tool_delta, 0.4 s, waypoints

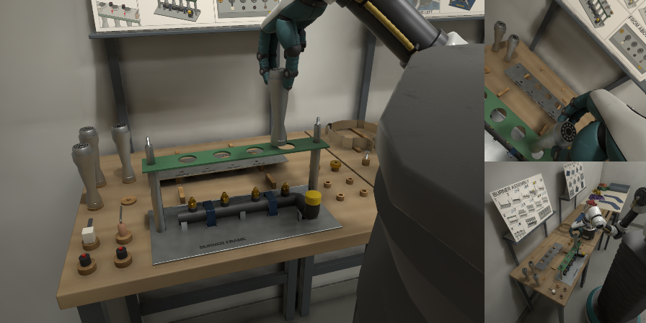R 59 131 581, 0 100 0, -43 0 90, 31, tips 15 23 124, 24 69 125, 6 69 125, -10 42 56, -22 42 51. Base. Camera 393, -1 44 90, 100 2 0

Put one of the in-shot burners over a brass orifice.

R485498499500500511485t501520495i499490498m500490497r500501499l501499500
